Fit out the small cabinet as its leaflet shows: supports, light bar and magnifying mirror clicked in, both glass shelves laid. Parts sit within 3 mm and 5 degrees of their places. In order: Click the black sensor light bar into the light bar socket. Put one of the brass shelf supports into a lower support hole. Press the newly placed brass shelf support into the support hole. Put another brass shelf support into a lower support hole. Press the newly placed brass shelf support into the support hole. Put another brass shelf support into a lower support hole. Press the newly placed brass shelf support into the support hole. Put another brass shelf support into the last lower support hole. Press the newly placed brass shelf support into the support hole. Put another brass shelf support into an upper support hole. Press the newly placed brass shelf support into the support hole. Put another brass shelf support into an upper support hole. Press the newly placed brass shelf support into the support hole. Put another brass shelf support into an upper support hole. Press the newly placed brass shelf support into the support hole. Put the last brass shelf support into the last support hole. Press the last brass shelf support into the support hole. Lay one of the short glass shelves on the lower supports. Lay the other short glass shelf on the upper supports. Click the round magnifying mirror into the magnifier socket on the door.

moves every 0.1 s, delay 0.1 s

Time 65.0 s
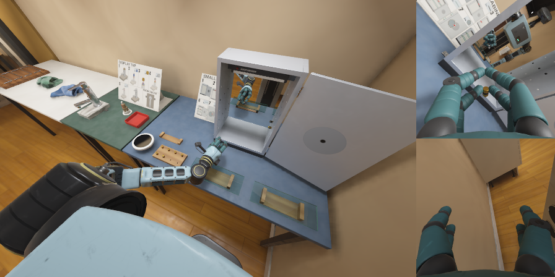C549 R539713174473540412423546545112t519434631i519566631m481566631r481434631e557618200 L528632364550511586548414483000t519506630i519492631m481489632r481513631e429604299

L566485512489502478500
L564487513490502477500
L562489514491503477500e557508505
L557492514493503478500t500497499i500504498e554503506
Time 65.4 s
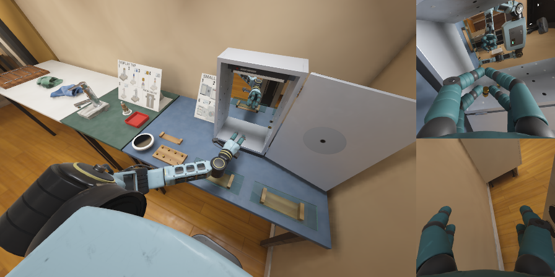C549 R539713174473540412423546545112t519434631i519566631m481566631r481434631e557618200 L550628369555507583523403494000t519506630i519492631m481489632r481513631e448609300

L551495512494503480500
L542498508496503484500
L535499503497502489500
L525500499498502494500t500498500
